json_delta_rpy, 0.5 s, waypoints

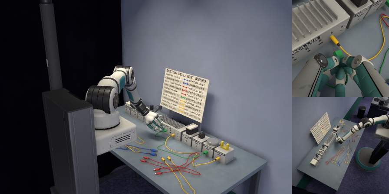R 669 299 901, 45 -53 -72, -88 -14 -45, 7, tips 0 -11 146, 7 -2 144, 8 9 147, -7 9 146, -8 -3 145. Base. Camera -461 -951 1748, 58 74 -34, 78 -62 0

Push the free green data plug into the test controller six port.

{"arm": {"position": {"x": 30.1, "y": 3.4, "z": -42.5}, "rotation": {"roll": -13.4, "pitch": 1.0, "yaw": 13.8}, "grip": 0.00, "thumb": {"thumb_x": 0.0, "thumb_y": 9.3, "thumb_z": -5.3}, "index": {"index_x": -9.4, "index_y": 3.3, "index_z": -6.1}, "middle": {"middle_x": -9.1, "middle_y": -11.6, "middle_z": -8.7}, "ring": {"ring_x": 8.6, "ring_y": -10.0, "ring_z": -7.6}, "little": {"little_x": 10.1, "little_y": 3.2, "little_z": -6.5}}, "base": {"forward": 0.0, "left": 0.1, "turn_left": 0.0}}
